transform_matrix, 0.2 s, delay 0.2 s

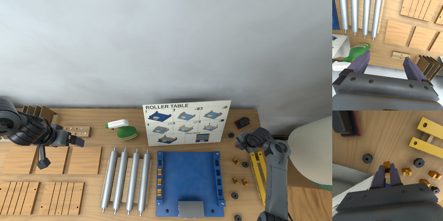R 363 -399 70, 1 0 -100, -83 -56 -1, 17. L 329 390 312, 0 0 -100, 0 100 0, 94. Base. Head 0 69. Camera 216 0 964, 36 0 -93, 0 -100 0
right matrix: 0.559 -0.829 0.009 0.363 -0.829 -0.559 0.000 -0.399 0.005 -0.007 -1.000 0.070; gripper: 0.017
left matrix: -1.000 -0.004 -0.003 0.329 -0.004 1.000 0.002 0.390 0.003 0.002 -1.000 0.312; gripper: 0.094
base: 0.000 0.000 0.000
head: 0.001 1.198

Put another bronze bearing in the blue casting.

right matrix: 0.434 -0.901 0.007 0.354 -0.901 -0.434 0.000 -0.363 0.003 -0.007 -1.000 0.114; gripper: 0.008
